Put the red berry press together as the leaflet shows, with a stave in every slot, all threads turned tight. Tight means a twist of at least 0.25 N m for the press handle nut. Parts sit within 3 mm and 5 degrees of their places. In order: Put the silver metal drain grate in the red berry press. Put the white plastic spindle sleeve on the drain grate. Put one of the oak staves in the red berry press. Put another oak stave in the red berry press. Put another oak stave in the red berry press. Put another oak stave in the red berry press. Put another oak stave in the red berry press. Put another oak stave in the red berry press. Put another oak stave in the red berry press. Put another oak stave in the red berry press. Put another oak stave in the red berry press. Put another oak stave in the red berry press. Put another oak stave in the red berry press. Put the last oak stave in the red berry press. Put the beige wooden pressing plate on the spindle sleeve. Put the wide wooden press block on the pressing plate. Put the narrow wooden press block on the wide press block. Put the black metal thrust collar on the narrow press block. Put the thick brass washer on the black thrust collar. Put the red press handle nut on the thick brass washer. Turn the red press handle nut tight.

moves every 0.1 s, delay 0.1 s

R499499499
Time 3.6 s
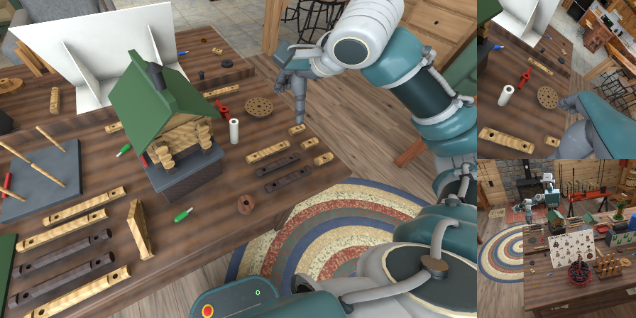C555 R529579345500600500471500596096t515488623i521606624m504606625r487607622l472604602e603573294

hold
Ri501500500r500489501l500498501
Ri502500500m501500500r500458494l502476507
Ri502500500m502500500r502437467l506446496
Rm502500500r503450447l507439468
Rr502477457l505462455
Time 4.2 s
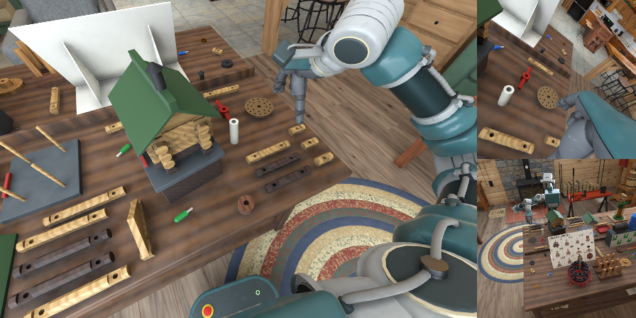C555 R529579345500600500471500596096t515488623i523605624m505606625r488562613l474577609e602573294

Rl501489465
Rl500500486
Rr500500498l500501494
R499494498r500500498
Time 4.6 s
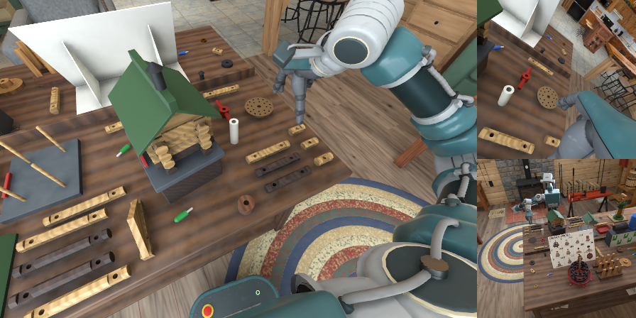C555 R529579345500600500471500596096t515488623i523606624m506606625r490539571l478538563e602573294

R499486498r500500498
R499482499r500500498
R499483499
R500488499r500500498
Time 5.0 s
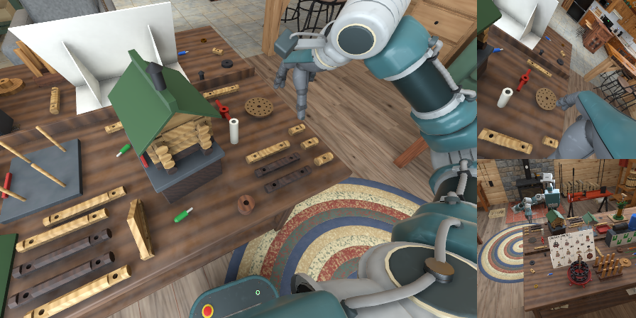C555 R529575345500600500471500596096t515488623i523606624m506606625r490539568l478539560e601572297

R499493499r500501499
Rr500501499
hold
hold
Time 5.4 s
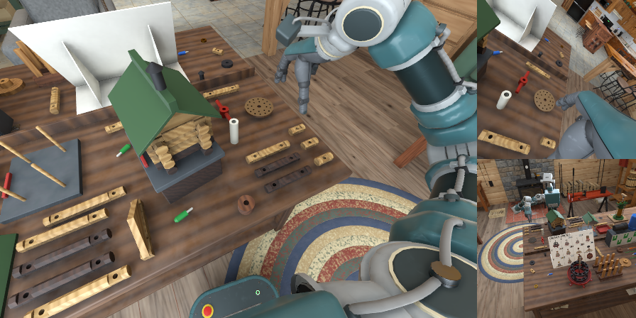C555 R529572345500600500471500596096t515488623i523606624m506606625r490540567l478539560e600571298

hold
hold
R499499498
R499499497
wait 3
R499499499
R499495499e501496498
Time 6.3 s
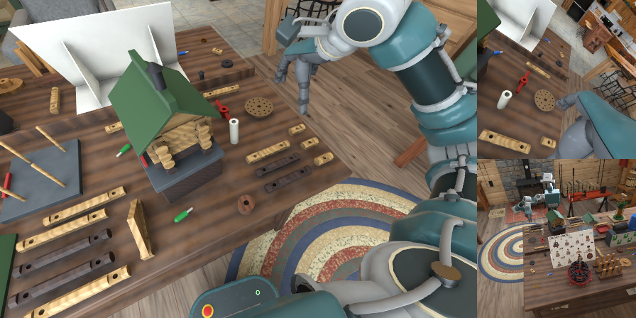C555 R529572344500600500471500596096t515488623i523606624m506606625r490540566l478539560e600571298

R499489499e502490498
R499483499e502482498
R499477499e501479500
R499473499e499478501
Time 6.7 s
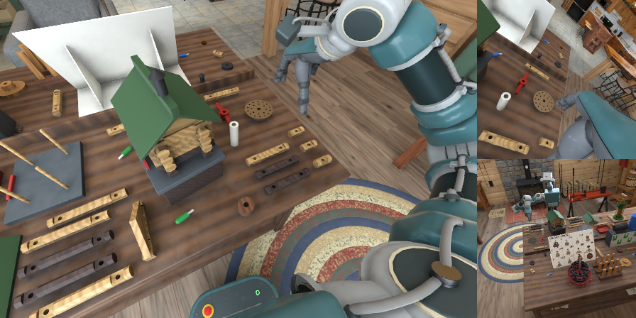C555 R529572344500600500471500596096t515488623i523606624m506606625r490540566l478539560e600571298

R499474498e500478500
R499477498e502478498
R499478498e502478498
R499478499e502479498
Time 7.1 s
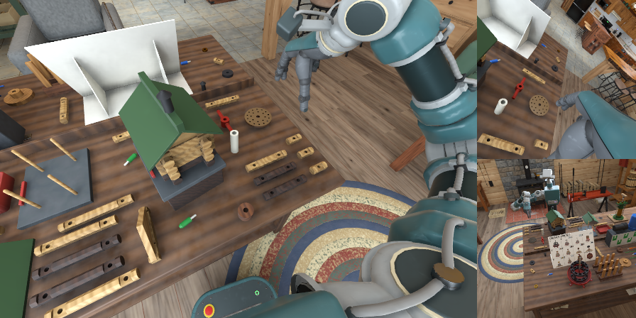C555 R529570344500600500471500596096t515488623i523606624m506606625r490540566l478539560e599571299

R499477499e501478498
R499478499e502478497
R499476498e502477498
R499477498e502477498
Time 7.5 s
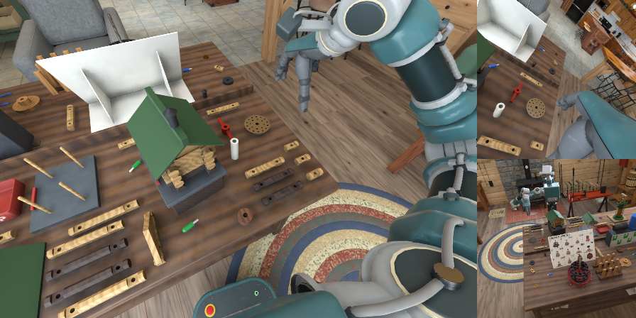C555 R529570345500600500471500596096t515488623i523606624m506606625r490540566l478539560e599571299

R499478499e502478498
R499479499e502479497
R499481499e504479496
R499486498e505482494
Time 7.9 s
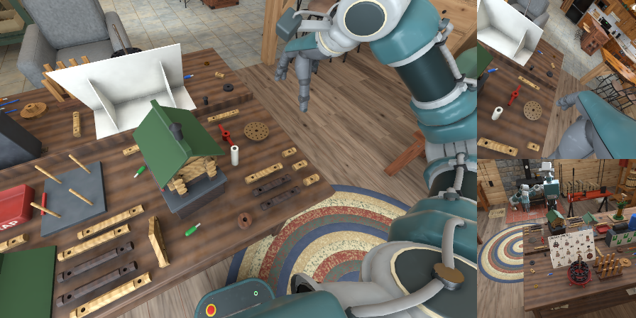C555 R529570345500600500471500596096t515488623i523606624m506606625r490540566l478539560e599571299

hold
hold
R499499499
hold
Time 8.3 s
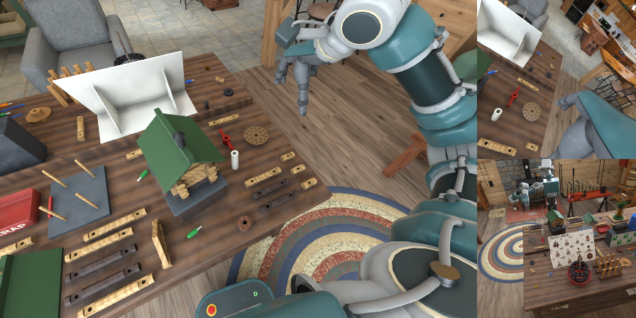C555 R529572344500600500471500596096t515488623i523606624m506606625r490540566l478539560e600571298

hold
hold
B500499501
B499496503
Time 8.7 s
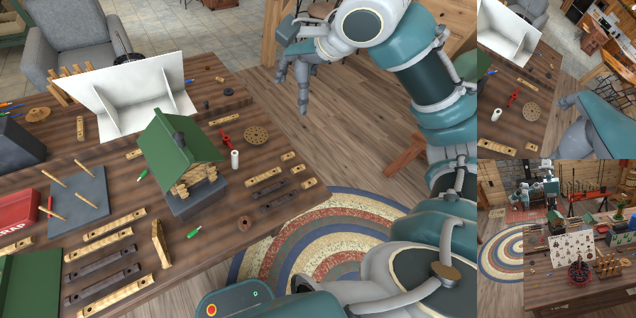C555 R529572344500600500471500596096t515488623i523606624m506606625r490540566l478539560e599571298

B498492507
B496488510
B495484513
B494481516
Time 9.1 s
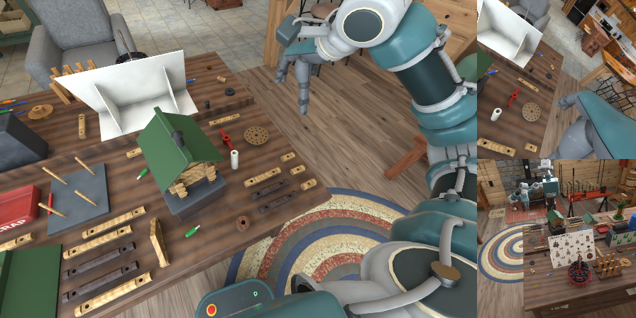C555 R529572344500600500471500596096t515488623i523606624m506606625r490540566l478539560e600571298

B494478519
B493475521
B493471524
B492468527
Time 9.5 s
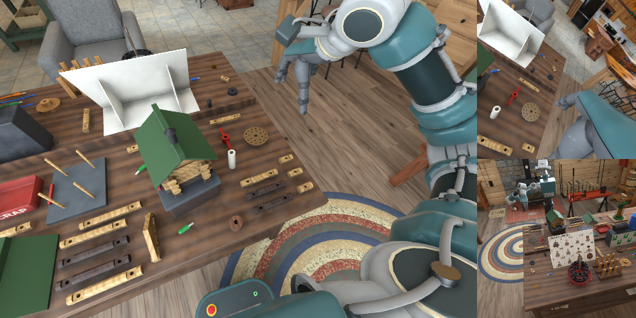C555 R529572344500600500471500596096t515488623i523606624m506606625r490540566l478539560e599571297

B491465529
B490462531
B489460534
B489457536
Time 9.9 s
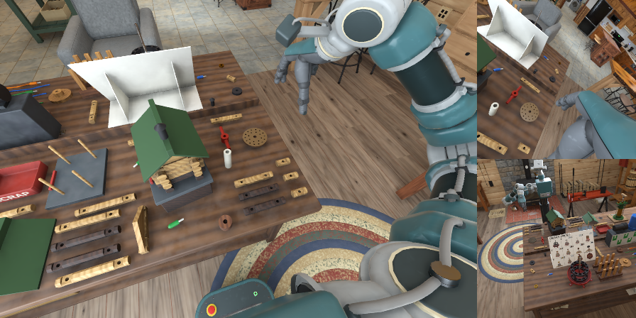C555 R529572344500600500471500596096t515488623i523606624m506606625r490540566l478539560e599571297

B488455538
B488453540
B488451542
B488449543
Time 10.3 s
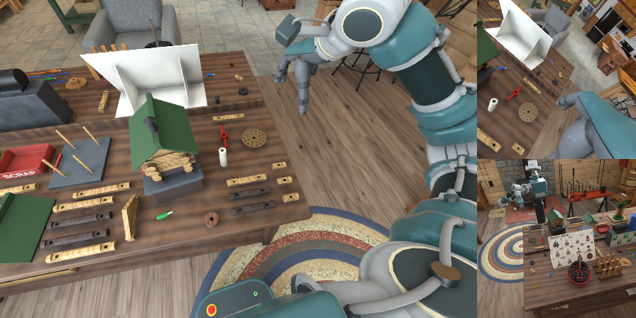C555 R529572345500600500471500596096t515488623i523606624m506606625r490540566l478539560e598571297

B487447544
B486446545
B486445545
B486444546
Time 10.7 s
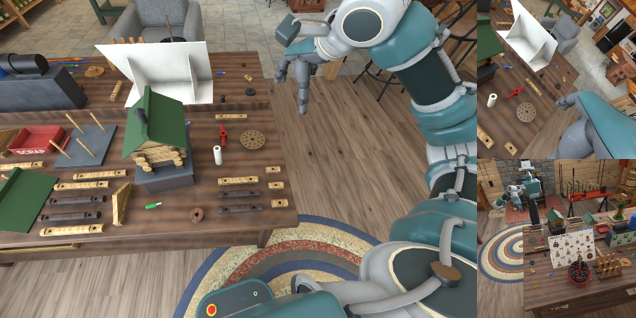C555 R529572345500600500471500596096t515488623i523606624m506606625r490540566l478539560e598571297

B486444547
B486444548
B486444548
B486443547
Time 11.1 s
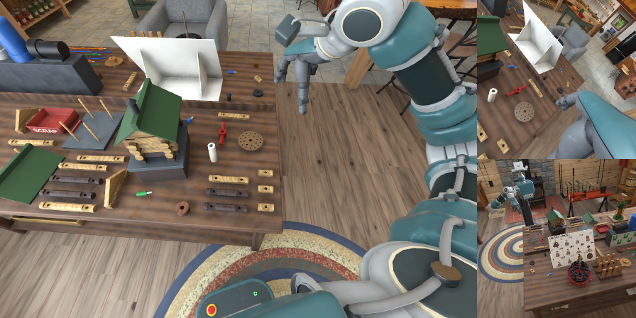C555 R529572345500600500471500596096t515488623i523606624m506606625r490540566l478539560e598571297

B486443547
B486444546
B486446546
B487447545
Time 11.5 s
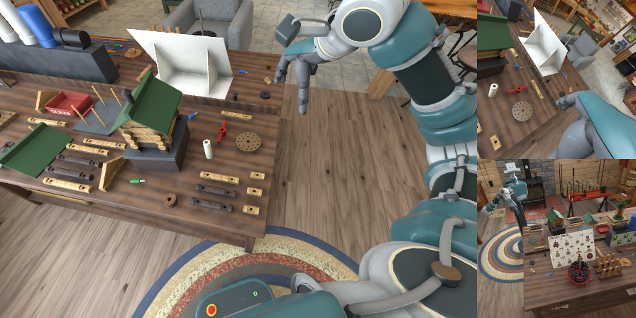C555 R529572345500600500471500596096t515488623i523606624m506606625r490540566l478539560e597571297

B487448544
B487449543
B488451541
B488453539
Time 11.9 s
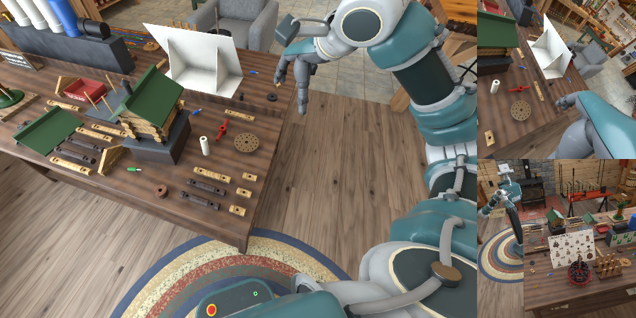C555 R529572345500600500471500596096t515488623i523606624m506606625r490540566l478539560e598571297

B489455537
B489457536
B490460534
B490463531
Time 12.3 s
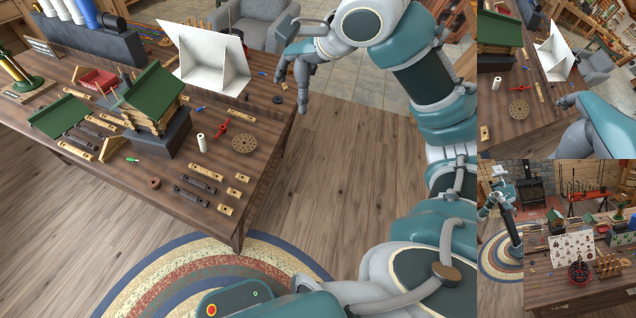C555 R529572344500600500471500596096t515488623i523606624m506606625r490540566l478539560e598571297

B490466529
B491469526
B492472524
B494475521
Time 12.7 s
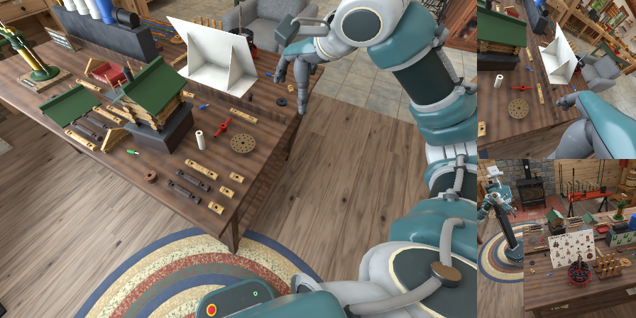C555 R528572344500600500471500596096t515488623i523606624m506606625r490540566l478539560e598571298

B494478519
B495482515
B496485512
R499499498 B497489509
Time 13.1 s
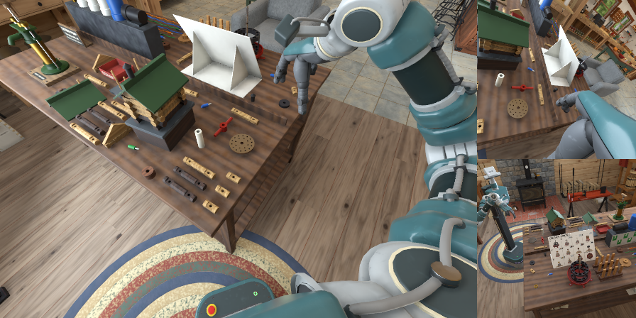C555 R528572344500600500471500596096t515488623i523606624m506606625r490540566l478539560e598571298

B498493507
B499497503
B500498501
B500497502
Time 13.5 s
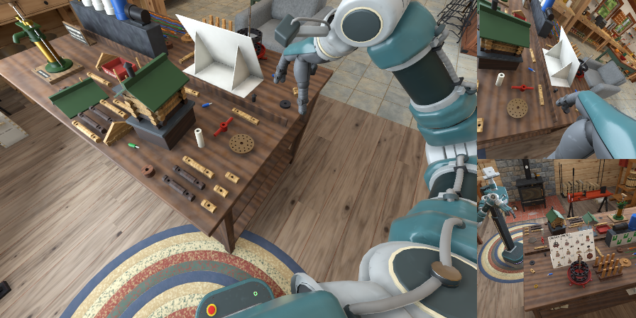C555 R529572344500600500471500596096t515488623i523606624m506606625r490540566l478539560e599571298

B500494505
B500490508
B501486511
B502483513
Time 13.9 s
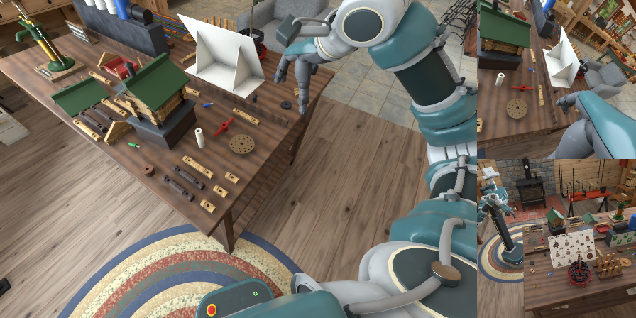C555 R529572345500600500471500596096t515488623i523606624m506606625r490540566l478539560e600571298

B502480515
B502478518
B502475521
B502472523
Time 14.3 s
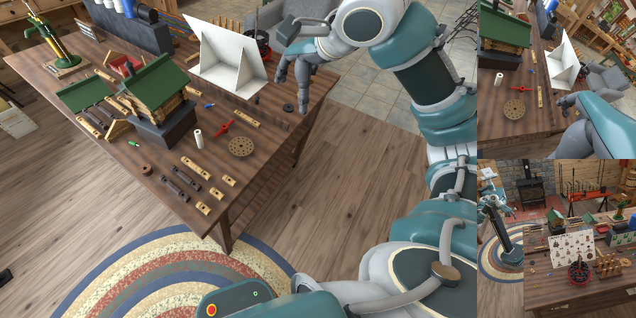C555 R529572345500600500471500596096t515488623i523606624m506606625r490540566l478539560e599571297

B503469524
B503466526
B504464529
B504461531
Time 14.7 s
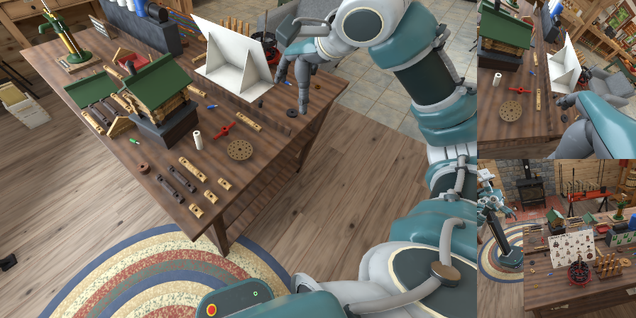C555 R529572345500600500471500596096t515488623i523606624m506606625r490540566l478539560e599571297

B504459533
B504457534
B505455536
B505453537
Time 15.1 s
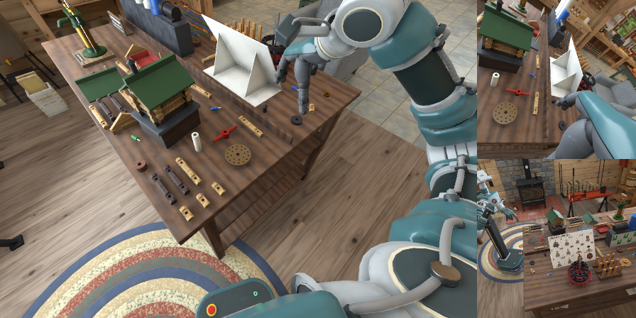C555 R529572345500600500471500596096t515488623i523606624m506606625r490540566l478539560e598571296

B505451539
B505450540
B506449542
B506447542
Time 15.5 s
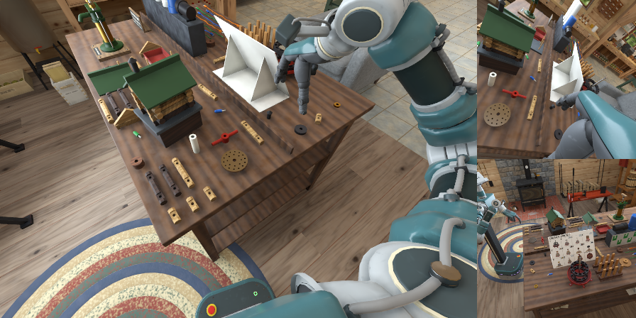C555 R529572345500600500471500596096t515488623i523606624m506606625r490540566l478539560e598571296

B506446543
B506445544
B506445545
B507444545
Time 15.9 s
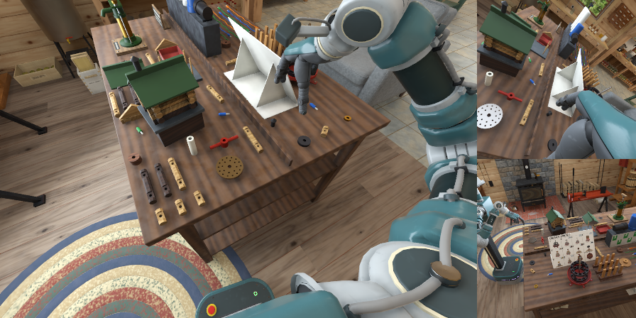C555 R529572345500600500471500596096t515488623i523606624m506606625r490540566l478539560e598571296

B507444544
B507444544
B506444545
B506444545
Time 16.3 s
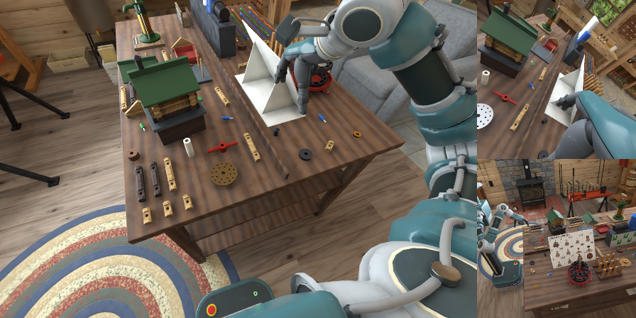C555 R529572345500600500471500596096t515488623i523606624m506606625r490540566l478539560e598571296

B506445544
B506446543
B506446543
B506447543
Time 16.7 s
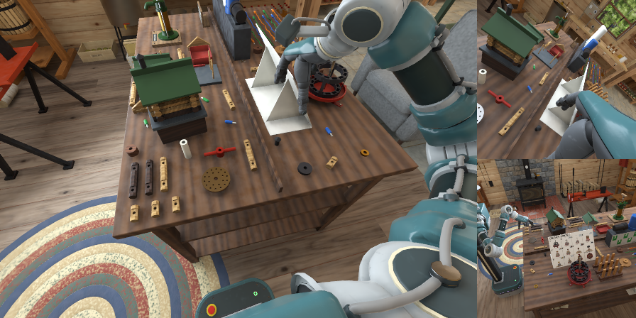C555 R529572345500600500471500596096t515488623i523606624m506606625r490540566l478539560e598571296

B505448542
B505450540
B505452538
B505453537
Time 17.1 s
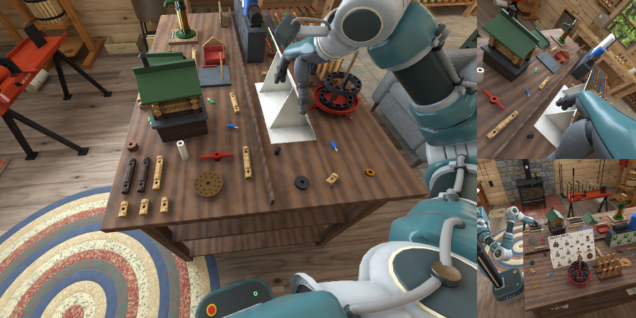C555 R529572345500600500471500596096t515488623i523606624m506606625r490540566l478539560e598571296

B505455536
B505457535
B504459533
B504462531
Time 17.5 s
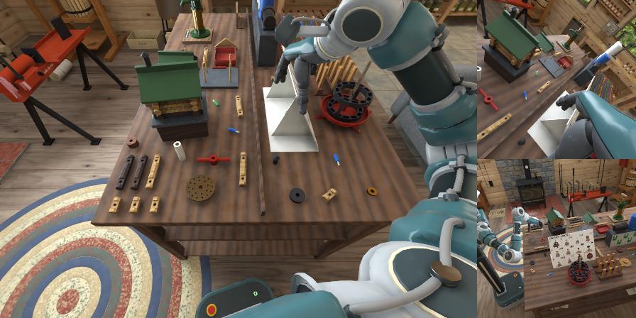C555 R529572344500600500471500596096t515488623i523606624m506606625r490540566l478539560e598571296

B503464529
B503467526
B503469524
B503472522
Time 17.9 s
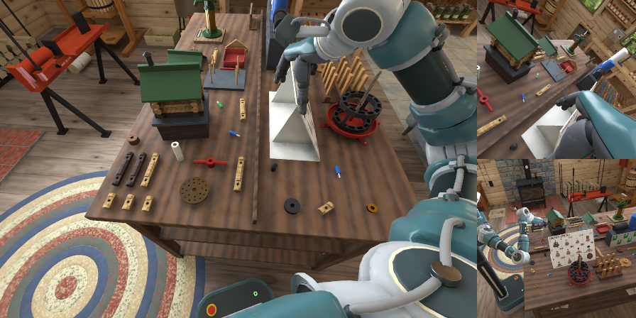C555 R529572344500600500471500596096t515488623i523606624m506606625r490540566l478539560e598571297

B502475520
B502478518
B501481515
B501484513
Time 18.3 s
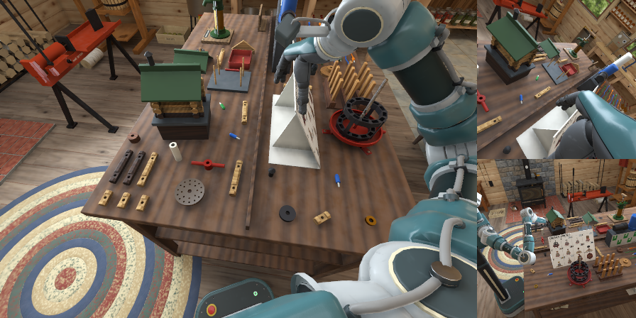C555 R529572344500600500471500596096t515488623i523606624m506606625r490540566l478539560e599571297

B501487510
B501490508
B501494505
B500497503
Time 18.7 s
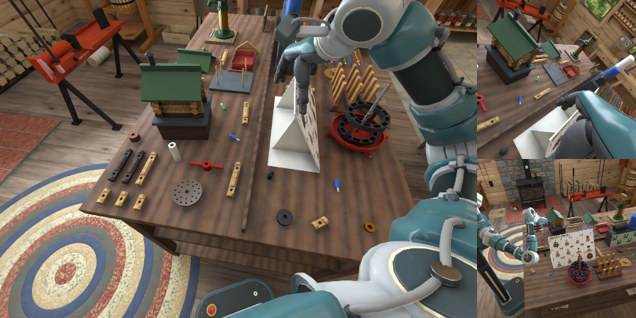C555 R529572344500600500471500596096t515488623i523606624m506606625r490540566l478539560e599571298

hold
hold
hold
hold
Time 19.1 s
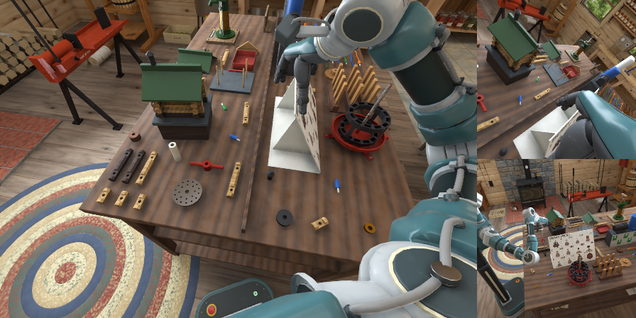C555 R529572344500600500471500596096t515488623i523606624m506606625r490540566l478539560e599571298

R489510496500500501500
R478521492499499503500
R468530489498498504500
R463534489498498505500
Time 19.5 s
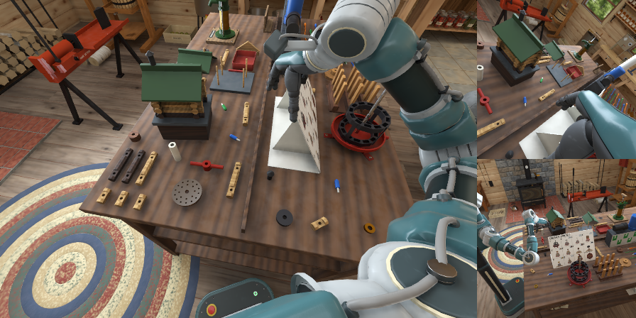C555 R523578343497600499470500595096t515488623i523606624m506606625r490540566l478539560e598574299

R460537488498498505500
R461538487498498505500
R461538487499498505500
R461537487499498505500
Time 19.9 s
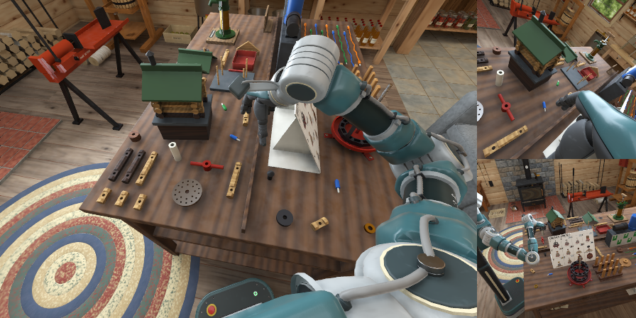C555 R507593338490599496468501595096t515488623i523606624m506606625r490540566l478539560e592583301

R461537487498498505500
R462537488498499505500
R462538488498499506500
R461538487499498506500
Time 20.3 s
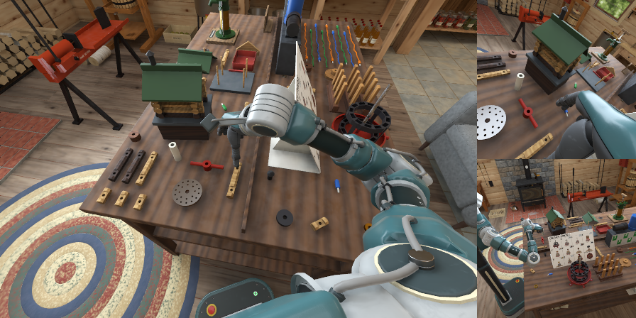C555 R490609333483598493465501594096t515488623i523606624m506606625r490540566l478539560e583595302

R461538487499498505500
R461537488498498505500
R462537488498498505500
R462538488499499505500
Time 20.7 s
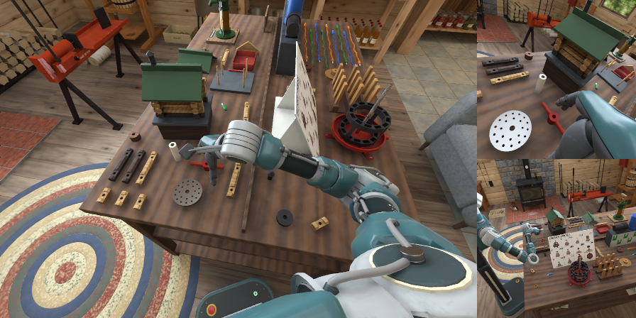C555 R474625329475596489463501593096t515488623i523606624m506606625r490540566l478539560e573607299

R462538487499499506500
R464536488498498506500e481519488
R474532491e487513491
R484526495500499502500
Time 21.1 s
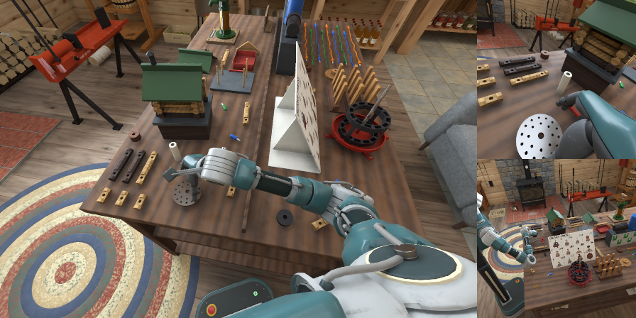C555 R459640324469594486460501592096t515488623i523606624m506606625r490540566l478539560e564617294

R493514497500500502500
hold
R500500499
hold
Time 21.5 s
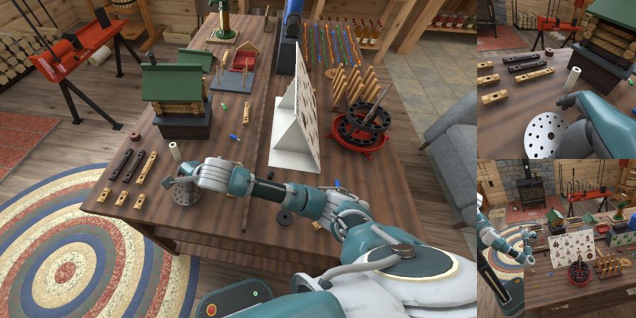C555 R456645323467593486460500592096t515488623i523606624m506606625r490540566l478539560e562620291

R499501499
R499508498
R499516497
R500519498
